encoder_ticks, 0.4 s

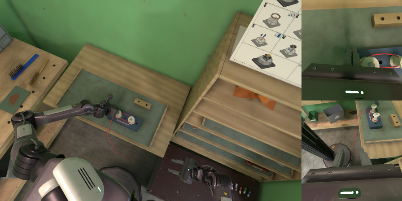R joints 73 99 -96 118 -52 40 22, 316 -277 227, -1 77 -64, 100 0 -1, 41. L joints 31 50 -61 100 -29 -43 -94, 535 185 69, 56 -9 -83, -16 -99 0, 2. Torso joints 893. Base. Camera 136 -138 1282, 41 9 -91, 40 -91 8
2877,3180,957,3392,1459,2499,2297,41,2404,2618,1349,3185,1720,1554,976,2,893,0,0,2048

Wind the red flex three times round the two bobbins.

2876,3180,957,3392,1459,2499,2297,41,2452,2497,1317,3115,1720,1533,929,0,893,0,0,2048
